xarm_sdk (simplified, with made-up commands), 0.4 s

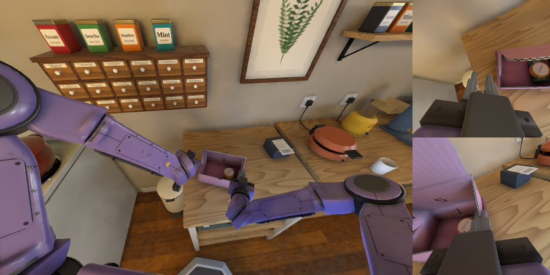R 497 -105 105, 94 -14 -32, -16 -99 -3, 2. L 498 132 178, 72 7 -69, -24 -90 -35, 20. Base. Camera 131 12 664, 72 10 -69, 13 -99 0
right.set_servo_cartesian([496.8, -104.9, 104.6, -173.9, -71.4, -14.9])
right.set_gripper_position(17)
left.set_servo_cartesian([497.6, 132.4, 178.2, -152.7, -39.5, -33.3])
left.set_gripper_position(180)
base.move(0.0, 0.0, 0.0)

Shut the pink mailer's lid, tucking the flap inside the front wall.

right.set_servo_cartesian([497.2, -105.1, 104.3, -173.5, -71.4, -15.3])
right.set_gripper_position(12)
left.set_servo_cartesian([529.0, 153.5, 224.6, -149.1, -6.8, -55.2])
left.set_gripper_position(352)
